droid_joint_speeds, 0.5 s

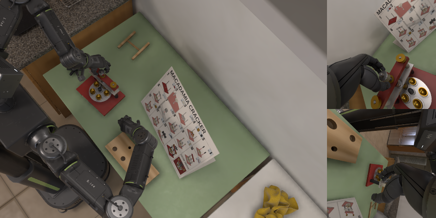R joints 82 89 -102 122 131 -49 -142, 380 -246 156, 58 41 -71, -66 74 -11, 44, tips 13 11 104, 20 67 106, 5 68 106, -8 34 55, -18 32 50. L joints 117 23 -122 129 55 -58 101, 424 8 191, -2 0 -100, -95 32 2, 31, tips 13 -18 105, 20 -61 106, 5 -61 105, -8 -33 55, -18 -33 49. Torso joints 738. Base. Camera 155 -612 1550, 25 21 -94, 74 -67 4

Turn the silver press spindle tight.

[0.00, -0.01, 0.00, 0.00, -0.01, 0.01, 0.01, 0.45, 0.000, 0.000, 0.000, 0.000, 0.000, 0.000, 0.000, 0.000, 0.000, 0.000, 0.000, 0.000, 0.000, 0.000, 0.000, 0.21, -0.72, -0.15, -0.66, 1.33, -0.47, 1.42, 0.62, 0.000, 0.000, 0.000, 0.000, 0.000, 0.000, 0.000, 0.000, 0.000, 0.000, 0.000, 0.000, 0.000, 0.000, 0.000, 0.001, 0.000, 0.000, 0.000]
